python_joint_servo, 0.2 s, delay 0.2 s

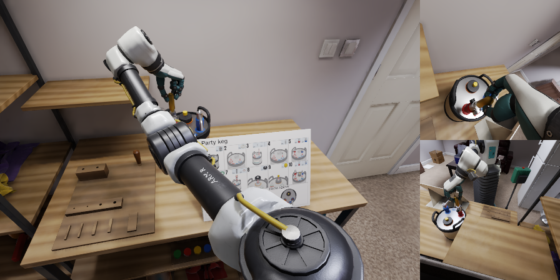R joints 70 25 49 -28 -107 64, 542 -561 351, 0 1 -100, -13 -99 -1, 18, tips 15 30 124, 25 63 126, 6 64 125, -10 41 57, -22 41 52. Torso joints 366. Base. Head -56 38. Camera 54 -77 699, 42 -65 -63, -83 -56 2
arm.servo_j([1.224, 0.430, 0.852, -0.490, -1.865, 1.118])
arm.gripper.move(0.018)
arm.move_thumb(0.015, 0.030, 0.124)
arm.move_index(0.025, 0.063, 0.126)
arm.move_middle(0.006, 0.064, 0.125)
arm.move_ring(-0.010, 0.041, 0.057)
arm.move_little(-0.022, 0.041, 0.052)
torso.move(0.366)
base.move(0.000, 0.000, 0.000)
head.move(-0.979, 0.663)

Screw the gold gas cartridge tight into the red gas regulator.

arm.servo_j([0.987, 0.617, 1.313, 0.065, -1.766, 0.500])
arm.gripper.move(0.023)
arm.move_thumb(0.014, 0.029, 0.124)
arm.move_index(0.024, 0.066, 0.126)
arm.move_middle(0.006, 0.065, 0.125)
arm.move_ring(-0.010, 0.041, 0.061)
arm.move_little(-0.021, 0.039, 0.054)
